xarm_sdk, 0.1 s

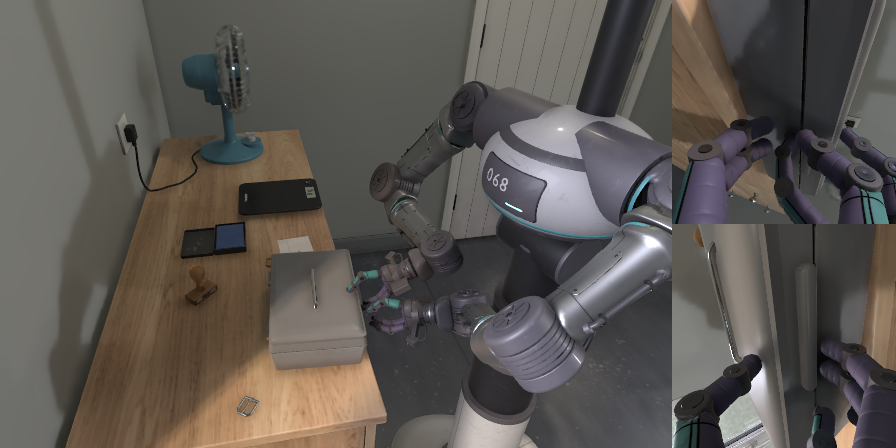R 283 -135 72, 82 -29 -49, -47 17 -87, 34, tips 0 -19 96, 8 26 97, -8 26 97. L 268 -96 49, 68 -64 -34, 25 -23 94, 13, tips 0 13 96, 8 -11 97, -8 -11 97. Camera 586 413 642, -36 -75 -55, -90 43 0
right.set_servo_cartesian([283.4, -135.4, 71.7, -119.6, 0.2, -109.4])
right.set_gripper_position(344)
right.move_thumb(0.0, -18.6, 96.2)
right.move_index(7.6, 26.5, 96.7)
right.move_middle(-7.6, 26.3, 96.5)
left.set_servo_cartesian([268.2, -95.7, 49.1, 109.9, 0.1, 46.7])
left.set_gripper_position(129)
left.move_thumb(0.0, 12.6, 96.2)
left.move_index(7.6, -11.3, 96.5)
left.move_middle(-7.6, -11.3, 96.5)

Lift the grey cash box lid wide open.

right.set_servo_cartesian([283.0, -135.3, 71.4, -119.6, 0.2, -109.4])
right.set_gripper_position(155)
right.move_thumb(0.0, -14.1, 94.6)
right.move_index(7.6, 18.8, 96.2)
right.move_middle(-7.6, 18.6, 96.0)
left.set_servo_cartesian([273.0, -99.4, 47.7, 109.9, 0.1, 46.7])
left.set_gripper_position(131)
left.move_thumb(0.0, 12.9, 95.6)
left.move_index(7.6, -11.6, 96.6)
left.move_middle(-7.6, -11.6, 96.6)
